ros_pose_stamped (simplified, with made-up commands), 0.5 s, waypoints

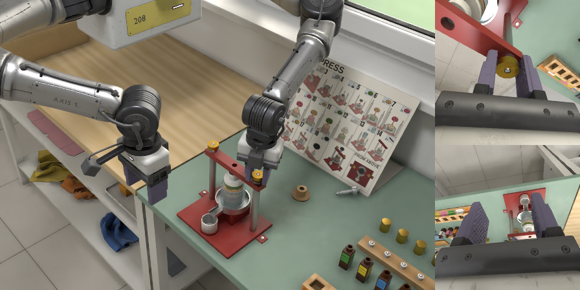R 471 -341 326, 0 0 -100, -100 0 0, 60. L 505 -50 203, 0 0 -100, 89 45 0, 29. Base. Camera 1067 -728 994, -56 54 -63, 68 73 2
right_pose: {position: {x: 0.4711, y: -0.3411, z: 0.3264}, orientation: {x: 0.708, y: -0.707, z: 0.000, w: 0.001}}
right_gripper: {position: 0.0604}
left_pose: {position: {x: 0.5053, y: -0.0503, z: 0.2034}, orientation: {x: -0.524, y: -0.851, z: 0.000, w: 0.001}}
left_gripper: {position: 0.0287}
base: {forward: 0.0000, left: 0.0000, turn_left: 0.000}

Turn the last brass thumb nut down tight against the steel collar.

right_pose: {position: {x: 0.4710, y: -0.3412, z: 0.3266}, orientation: {x: 0.708, y: -0.707, z: 0.000, w: 0.001}}
left_pose: {position: {x: 0.5053, y: -0.0504, z: 0.2036}, orientation: {x: -0.340, y: -0.941, z: 0.000, w: 0.001}}
left_gripper: {position: 0.0437}
base: {forward: -0.0002, left: 0.0000, turn_left: 0.000}
